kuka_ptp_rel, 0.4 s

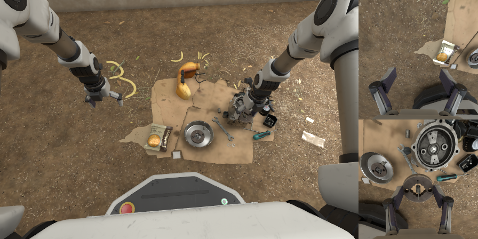R joints 108 14 95 -7 -15 -13, 523 -330 186, -3 6 -100, 10 -99 -6, 69. L joints 119 0 96 0 -22 0, 563 248 271, 0 0 -100, 0 -100 0, 96. Torso joints 105. Camera 120 -6 900, 49 -4 -87, -8 -100 0

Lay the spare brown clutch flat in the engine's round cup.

R: PTP_REL {A1 -5.77, A2 -0.84, A3 -17.75, A4 2.08, A5 -10.19, A6 -8.82}
R: GRIP(63.6)
